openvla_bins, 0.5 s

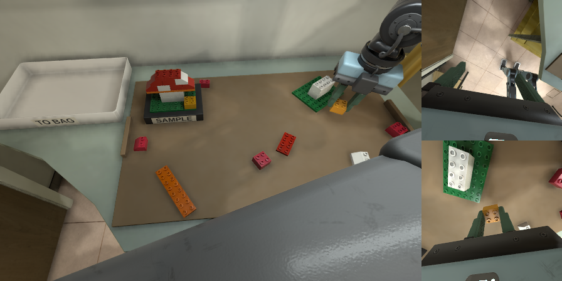R 331 -94 507, -1 52 86, 91 35 -21, 30. L -421 172 266, 0 53 85, 94 -29 18, 110. Base. Head -20 58. Camera 453, 0 -53 -85

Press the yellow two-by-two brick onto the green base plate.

171 67 156 127 170 198 1 128 128 128 128 128 128 255 128 128 128 128 128
